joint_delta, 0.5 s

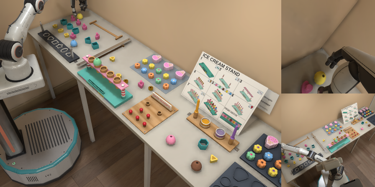R joints -49 63 41 -25 47 9, 642 658 72, 0 0 -100, 82 58 0, 80, tips 22 16 177, 34 117 178, 9 117 178, -14 57 94, -30 55 84. Torso joints 482. Base. Camera 189 -1514 1204, 30 64 -70, 90 -43 0

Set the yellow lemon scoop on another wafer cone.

R501528513509449523483t500508500i500490500m500490500r500500500l500500500 B500500500
